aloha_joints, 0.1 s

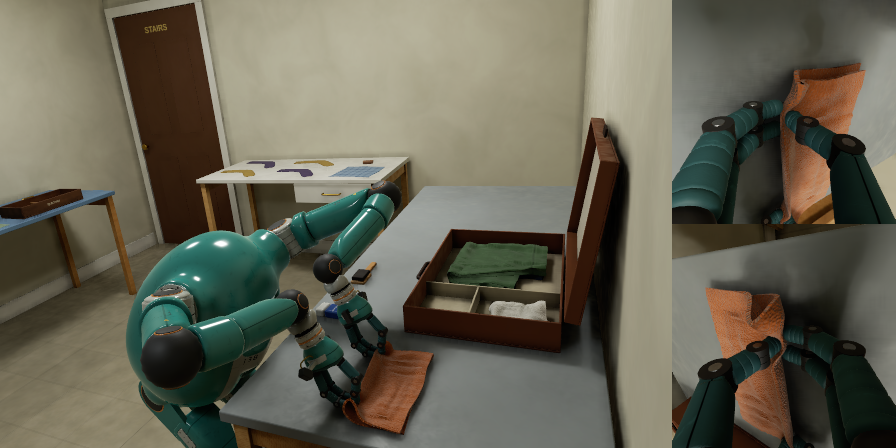R joints 127 74 -88 138 -111 77 92, 477 -137 828, 47 4 -88, -88 -7 -47, 0, tips 0 -10 144, 12 6 144, -12 5 145. L joints 139 52 -95 131 -105 80 115, 459 51 828, 46 3 -89, 88 6 47, 0, tips 0 9 146, 12 -9 146, -12 -8 145. Torso joints 312. Base. Camera 916 -888 1506, -47 82 -31, 88 46 -10
[2.430, 0.910, -1.665, 2.280, -1.840, 1.403, 2.002, 0.00, 0.000, 0.009, 0.146, 0.012, -0.009, 0.146, -0.012, -0.008, 0.145, 2.223, 1.285, -1.534, 2.405, -1.942, 1.348, 1.610, 0.00, 0.000, -0.010, 0.144, 0.012, 0.006, 0.144, -0.012, 0.005, 0.145, 0.312, 0.000, 0.000, 0.000]

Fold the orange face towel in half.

[2.431, 0.911, -1.664, 2.279, -1.839, 1.404, 2.001, 0.00, 0.000, -0.018, 0.127, 0.012, 0.011, 0.135, -0.012, 0.010, 0.136, 2.226, 1.286, -1.531, 2.404, -1.937, 1.350, 1.608, 0.00, 0.000, 0.014, 0.129, 0.012, -0.009, 0.136, -0.012, -0.012, 0.135, 0.312, 0.000, 0.000, 0.000]
